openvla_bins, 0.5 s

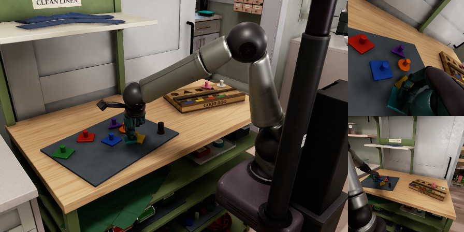R -157 68 1080, -3 87 48, -19 -48 86, 2, tips 15 40 122, 25 63 126, 6 51 122, -10 41 60, -21 41 54. Base. Camera 625, 2 -89 -45

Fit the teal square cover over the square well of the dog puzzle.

172 79 192 131 116 126 3 127 116 134 128 134 130 128 135 132 128 129 126 128 129 126 128 128 128
